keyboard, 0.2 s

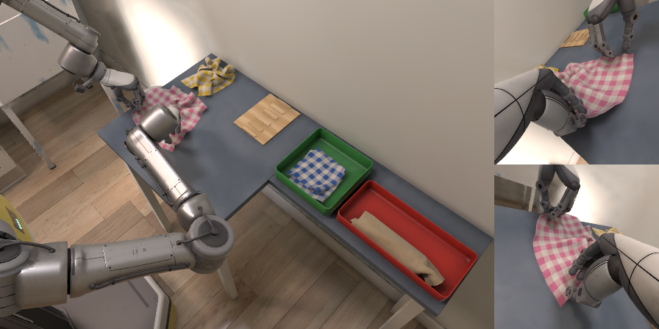R -312 926 749, -8 100 3, -4 -4 100, 19, tips 16 33 134, 25 68 135, 7 68 135, -11 69 131. L -444 923 880, 6 100 -8, -99 5 -16, 0, tips 18 -45 133, 26 -58 136, 6 -57 135, -11 -52 131. Base. Camera 968, -6 83 56, 100 7 0

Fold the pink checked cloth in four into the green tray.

R> a3 f1 w2 k1 q3 z7 thumb 0 -2 0 index 0 2 0 middle 0 2 0 ring 0 2 0 L> thumb 0 0 -1
